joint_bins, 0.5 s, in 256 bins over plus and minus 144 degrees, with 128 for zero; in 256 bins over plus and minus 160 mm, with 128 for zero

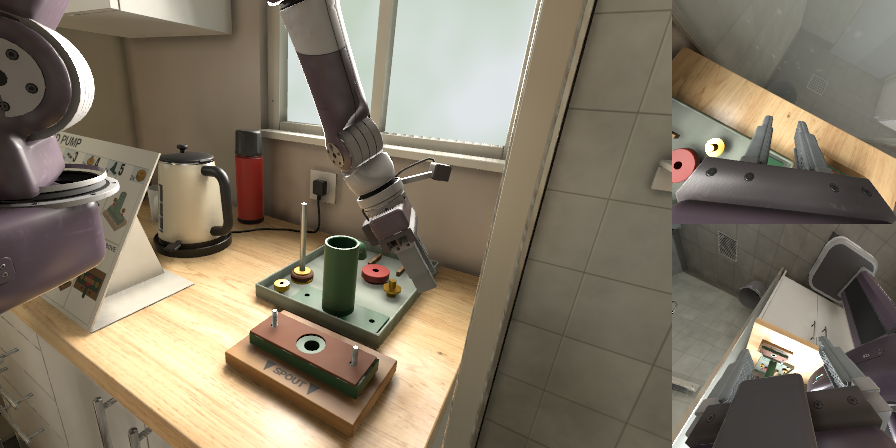R joints 4 8 -9 135 34 52 27, 342 -111 324, 3 43 -90, -80 -53 -28, 94. L joints 57 18 53 84 -82 -20 -132, 370 527 122, 52 18 -84, 32 -95 0, 32. Torso joints 859. Base. Camera 493 44 375, -47 81 -35, 85 52 6

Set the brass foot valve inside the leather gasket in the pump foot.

128 128 128 128 128 128 128 255 121 113 159 101 157 152 135 87 128 128 128 128
